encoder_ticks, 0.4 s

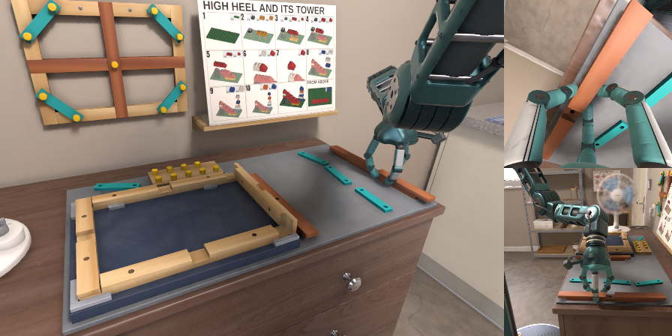R joints 63 33 58 -34 -67 -121, 267 -487 29, 0 0 -100, 42 91 0, 33, tips 0 -27 154, 20 12 152, -20 12 153. Torso joints 807. Base. Camera 102 296 386, 55 -71 -44, -78 -62 3
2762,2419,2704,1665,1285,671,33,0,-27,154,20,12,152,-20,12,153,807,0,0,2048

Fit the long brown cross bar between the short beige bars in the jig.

2760,2407,2794,1682,1221,623,18,0,-5,144,7,5,146,-7,5,147,807,0,0,2048
